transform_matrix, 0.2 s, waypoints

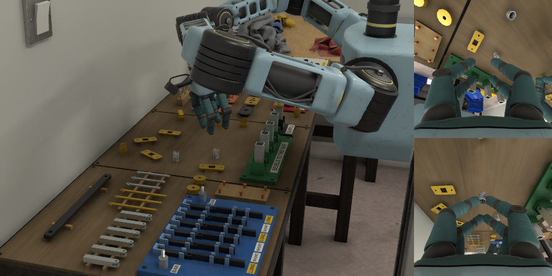R 446 -103 83, 1 22 -97, -100 0 -1, 8, tips 18 -13 130, 19 11 131, -19 6 128, -19 -5 128. L 392 55 106, -19 -13 -97, 61 -79 -1, 25, tips 19 21 131, 19 -20 131, -19 -20 131, -19 20 131. Base. Camera 90 1297 573, 23 -90 -37, -97 -26 2
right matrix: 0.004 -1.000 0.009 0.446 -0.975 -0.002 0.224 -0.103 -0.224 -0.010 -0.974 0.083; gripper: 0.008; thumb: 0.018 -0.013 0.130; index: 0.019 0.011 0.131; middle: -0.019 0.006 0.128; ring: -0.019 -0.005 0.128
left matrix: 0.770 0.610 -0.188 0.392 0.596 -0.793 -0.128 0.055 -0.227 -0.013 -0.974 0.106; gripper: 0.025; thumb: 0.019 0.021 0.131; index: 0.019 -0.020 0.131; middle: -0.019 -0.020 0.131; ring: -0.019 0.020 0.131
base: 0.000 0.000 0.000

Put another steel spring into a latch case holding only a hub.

right matrix: 0.001 -1.000 -0.004 0.383 -0.975 -0.002 0.224 -0.078 -0.224 0.004 -0.975 0.104; gripper: 0.000; thumb: 0.018 -0.002 0.126; index: 0.019 -0.007 0.123; middle: -0.019 -0.004 0.124; ring: -0.019 0.005 0.123
left matrix: 0.583 0.802 -0.132 0.449 0.781 -0.597 -0.183 0.045 -0.226 0.003 -0.974 0.084
